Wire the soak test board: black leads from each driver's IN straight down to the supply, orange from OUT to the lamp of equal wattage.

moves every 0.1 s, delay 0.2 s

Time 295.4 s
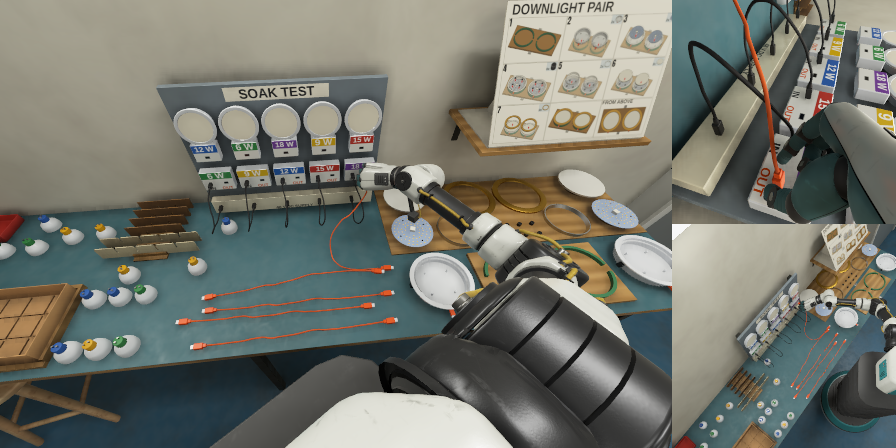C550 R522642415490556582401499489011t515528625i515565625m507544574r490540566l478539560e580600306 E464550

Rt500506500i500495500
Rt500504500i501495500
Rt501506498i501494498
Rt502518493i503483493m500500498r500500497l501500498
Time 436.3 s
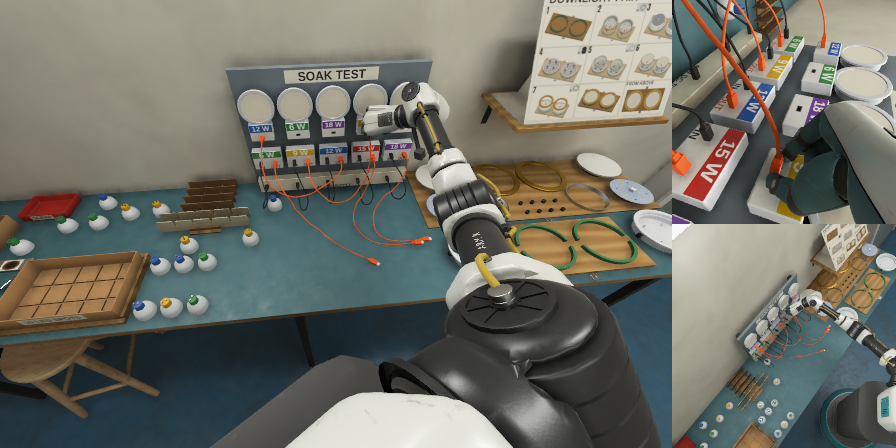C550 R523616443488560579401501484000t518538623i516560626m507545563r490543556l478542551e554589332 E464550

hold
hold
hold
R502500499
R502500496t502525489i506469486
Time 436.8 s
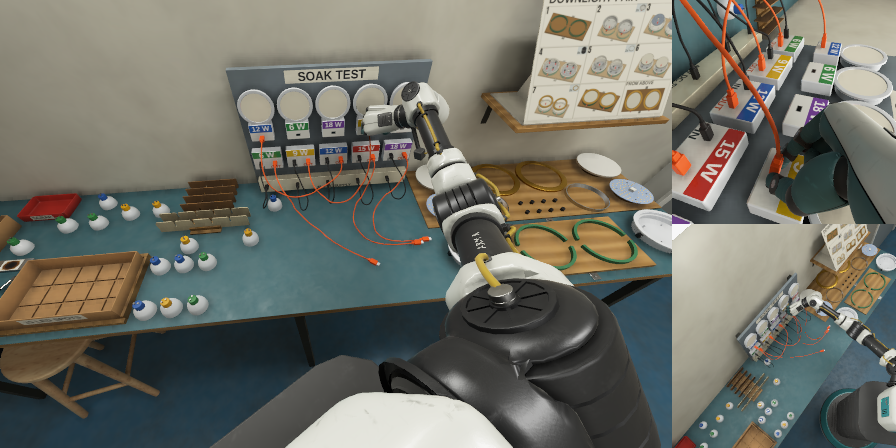C550 R523616443488560579401501484000t518538623i516560626m507545563r490543556l478542551e554589332 E464550

R502500495t502523490i505472487
R502499494t502521491i505474489
R502498491500500501500t502519492i504476490
R501498490t502519493i504477491
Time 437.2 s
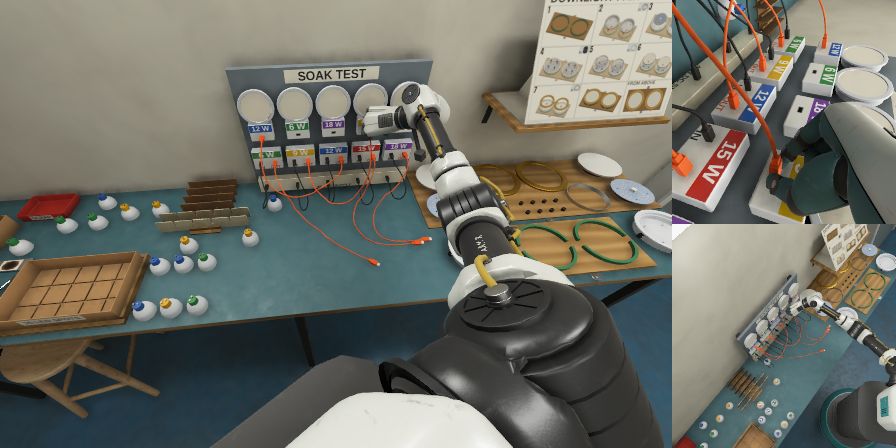C550 R524616441488560579401501484000t517538624i515560626m507545563r490543556l478542551e556590329 E464550

R500498490500500502500t501512496i501483494
R499498490t503507498i495488496m500501499
R498498492500500501500t505508498i496489496
Ri499490497
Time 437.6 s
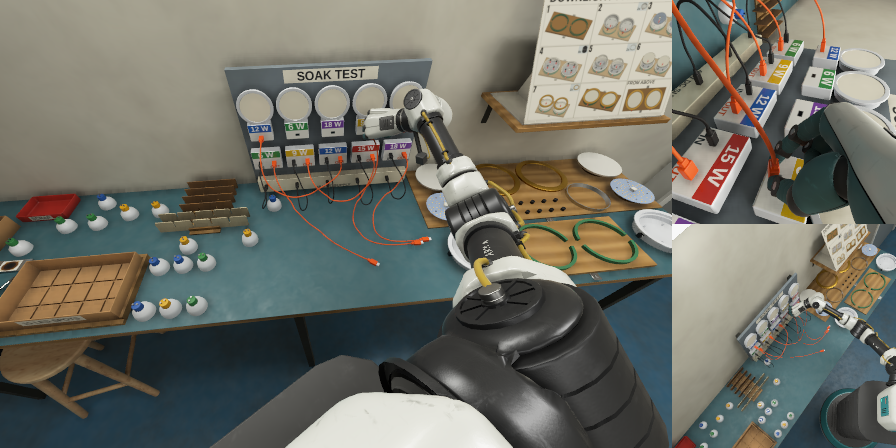C550 R524616438487560579401499484000t515537624i522559627m507545563r490543556l478542551e560591327 E464550

Rt502510497i500491497m500499501
hold
hold
R500498499503497497500
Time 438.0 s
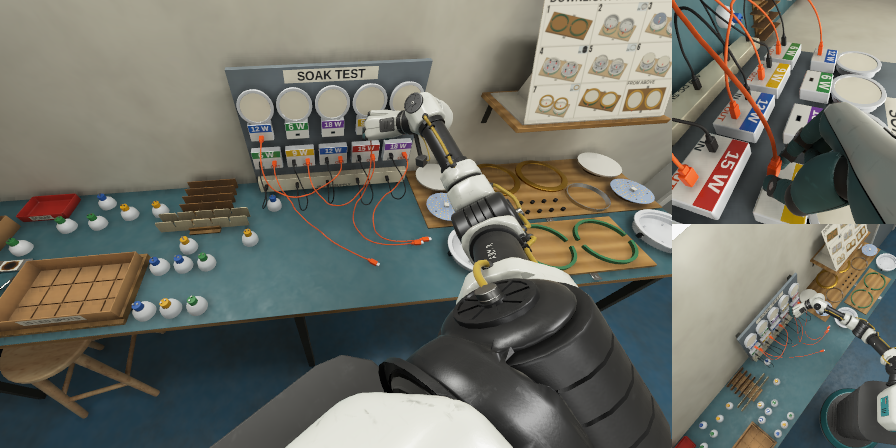C550 R524616437487560579401499485002t519535625i515559626m507545562r490543556l478542551e563592325 E464550

R500498500506493493500
R499497503507492491500
R498497505506492491500
R498498504504495494500
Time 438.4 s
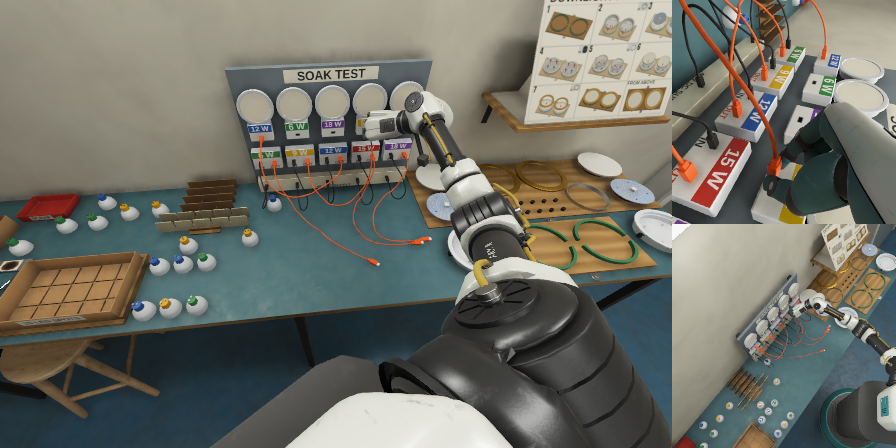C550 R524616437486557581402504480001t519535625i515559626m507544563r490543556l478542551e562592326 E464550

hold
hold
hold
hold
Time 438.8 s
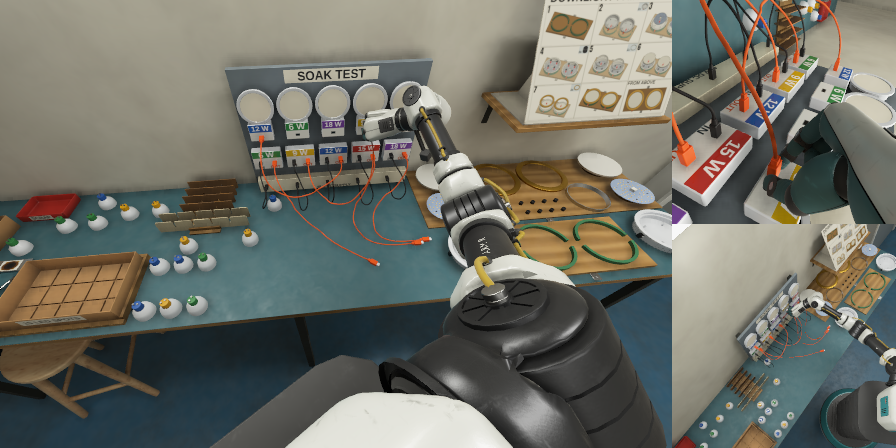C550 R523616439484553583405514473001t519535625i515559626m507544563r490543556l478542551e558590328 E464550

R499497499
R499497500501500500500t500511496
R499498501
R499499501
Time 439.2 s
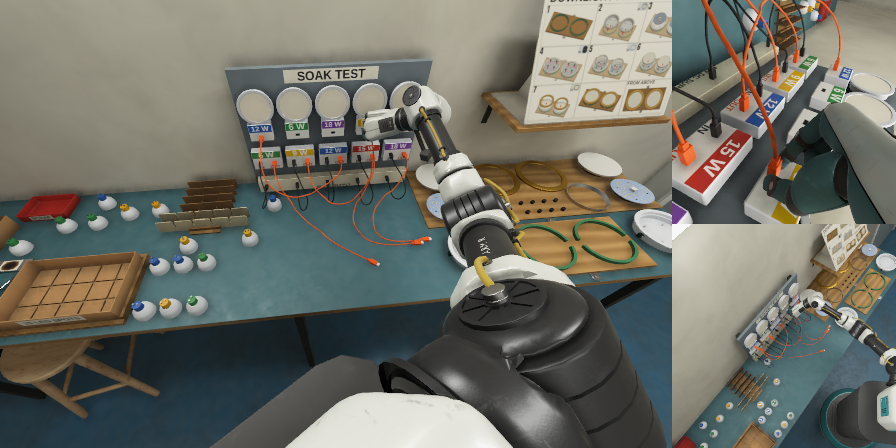C550 R523616440484553583405514473001t519535625i515559626m507544563r490543556l478542551e557590328 E464550

R499498502
R499497503
Ri501489497m500501499
R500498501t500511497i502486496
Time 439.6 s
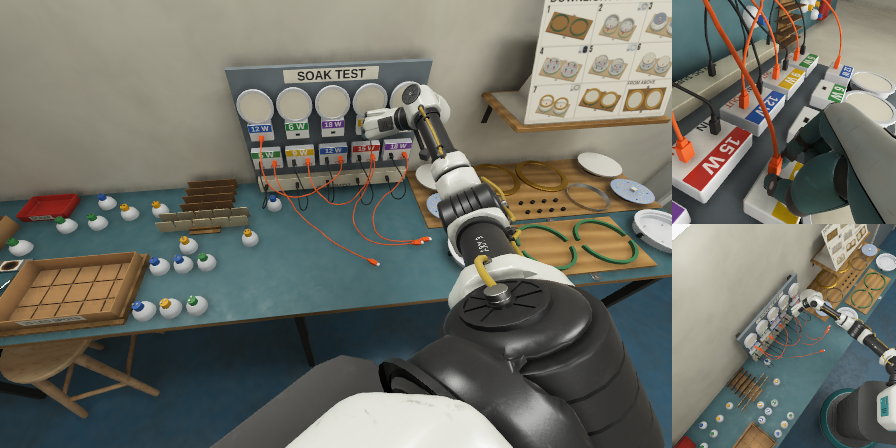C550 R523616441484553583405514473001t519537624i515560626m507545563r490543556l478542551e556590329 E464550

R500499501t500513496i503484495
Rt500515495i503482494
Rt500516494i503480493
Rt500518493i504478492
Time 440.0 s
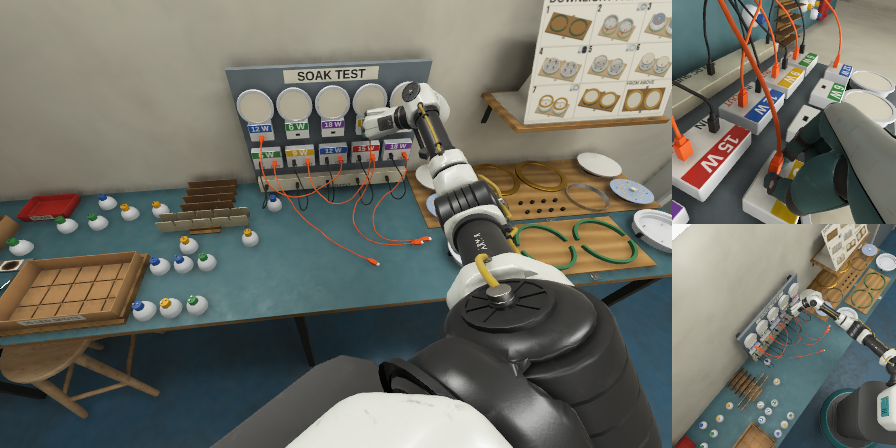C550 R523616442484553583405514473001t520537624i515561627m507545562r490543556l478542551e555589331 E464550

Rt500519492i504477491
hold
hold
hold
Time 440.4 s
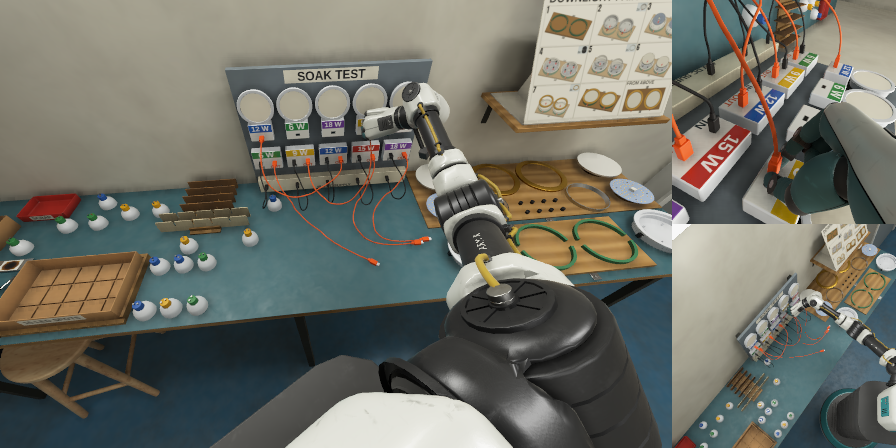C550 R523616442484553583405514473000t520538624i517561627m507545562r490543556l478542551e554589331 E464550

hold
R500498498
R500498496500499500500
R501498496501495500500
R501498497502492500500t499513496i503483494
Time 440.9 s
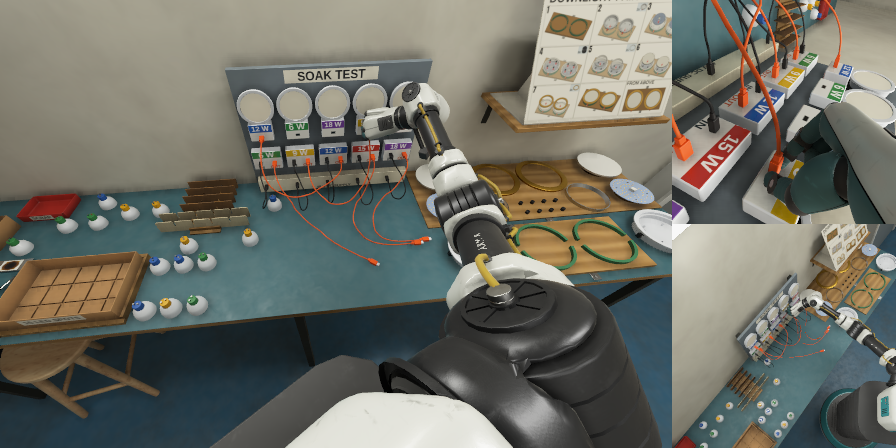C550 R523616442484553583405514473000t520538624i515560626m507545562r490543556l478542551e555589330 E464550

R500498501t498508497i502488496
R498498504501498500500
Rt498511496i502486495
R498498501500500500500t498513496i502484495
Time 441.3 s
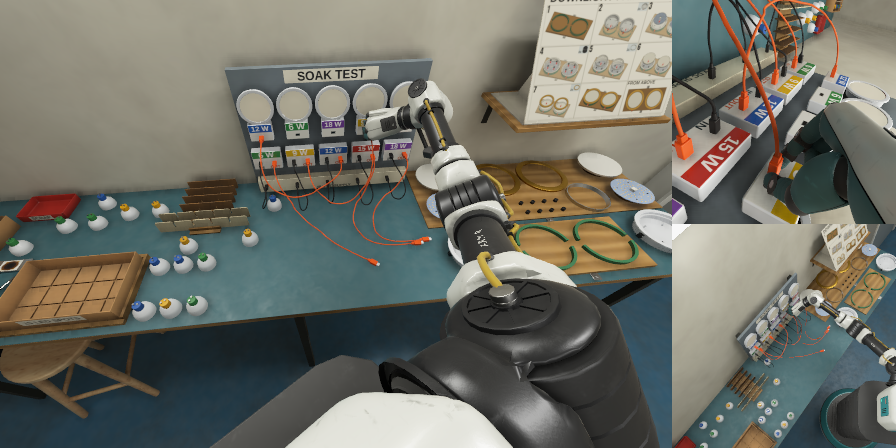C550 R523616441478551583407514466001t520537624i515560626m507545562r490543556l478542551e554587332 E464550

R499499501t498515495i503482494
Rt499517494i504481493
Rt499518493i504478492
Rt499519492i504477491
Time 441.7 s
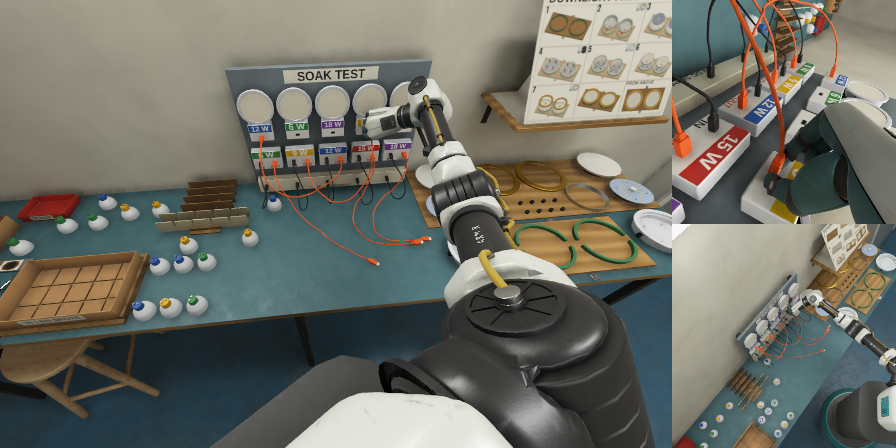C550 R523616442477552583407514465001t519537624i515560626m507545562r490543556l478542551e552585333 E464550

hold
Rt498519493
Rt500519493i493476490
Rt505517494i490476489
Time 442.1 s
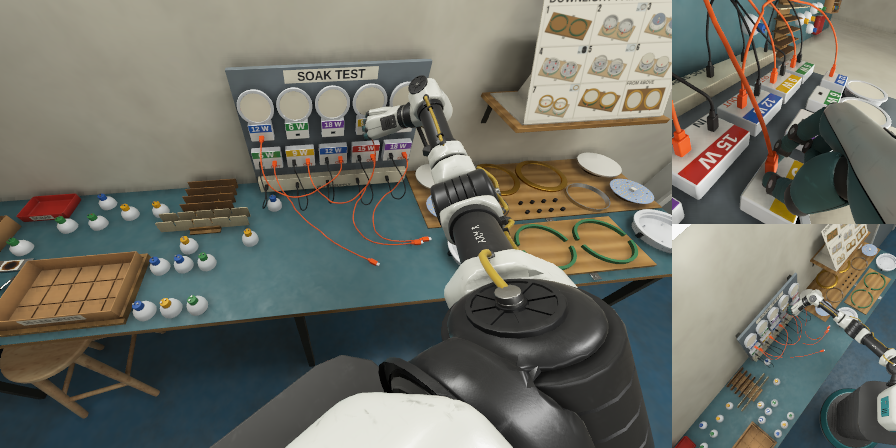C550 R523616443477551583407514466000t520538623i527559627m507545562r490543556l478542551e552585334 E464550

Rt508515494
Rt508517493i501476490
hold
hold
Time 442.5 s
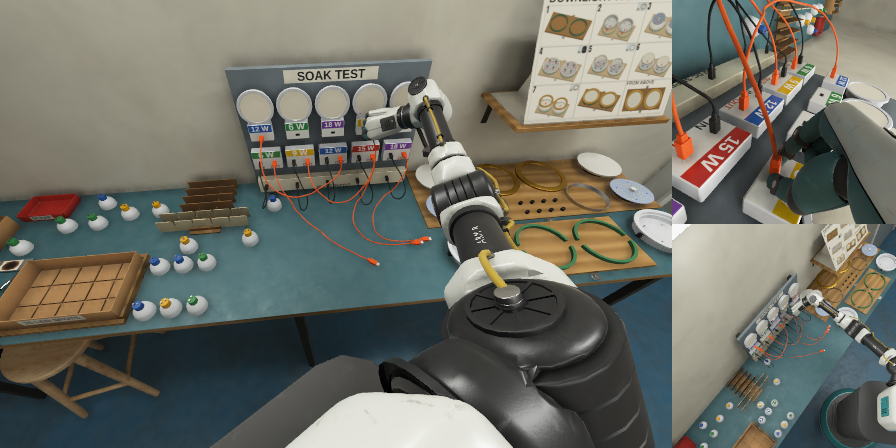C550 R523616442477552582407514465000t518538624i519561627m507545562r490543556l478542551e552585333 E464550

Rt500519492i504479492
hold
hold
hold
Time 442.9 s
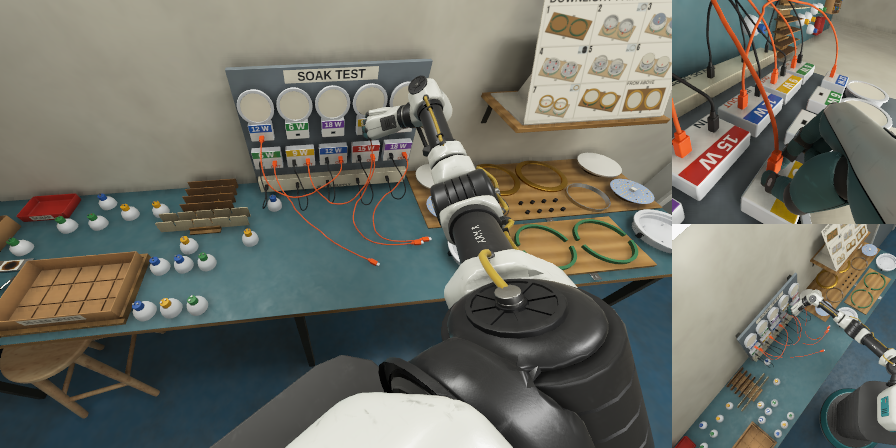C550 R523616442477552582407514465000t523538624i516560626m507545562r490543556l478542551e552585333 E464550

hold
Rt498518493i503478491
hold
hold
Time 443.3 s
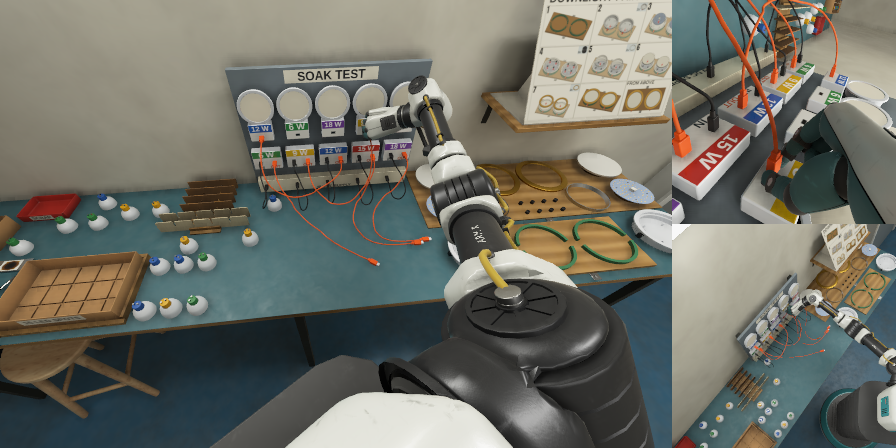C550 R523616443477551583407514465000t523538624i517560626m507545562r490543556l478542551e552585333 E464550

Ri499476490
hold
hold
Rt501519493i495475489
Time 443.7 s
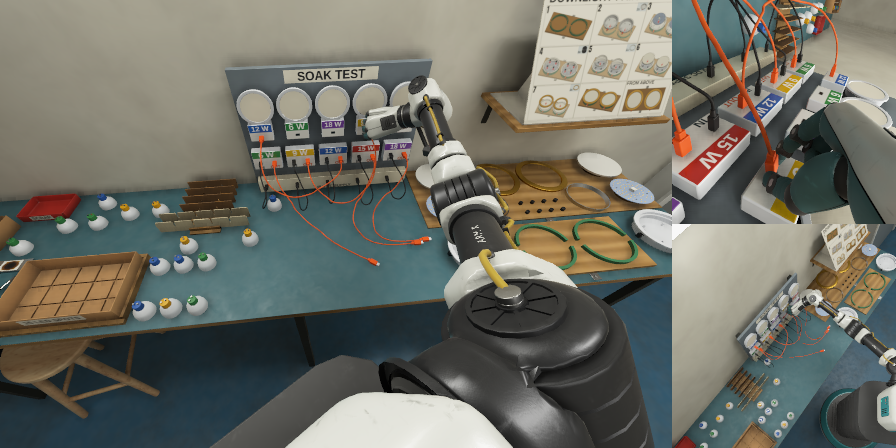C550 R523616443477551583407514466000t521538624i523560627m507545562r490543556l478542551e552585333 E464550

hold
Rt504519492i497475489
Ri504479492
hold
